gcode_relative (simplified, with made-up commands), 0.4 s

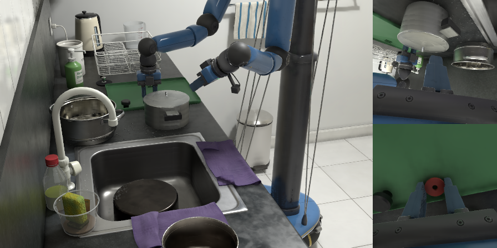R 544 6 928, 0 1 -100, -100 7 0, 34. L 432 308 1085, 49 -59 -64, 76 65 0, 0. Base. Camera 806 1721 1630, -21 -88 -43, -97 24 -1

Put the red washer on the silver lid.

T1 G91 G1 X-0.4 Y2.4 Z63.0 A-0.1 B0.3 C-1.0 S0.0
T2 G91 G1 X0.0 Y0.0 Z0.0 A0.0 B0.0 C0.0 S0.2
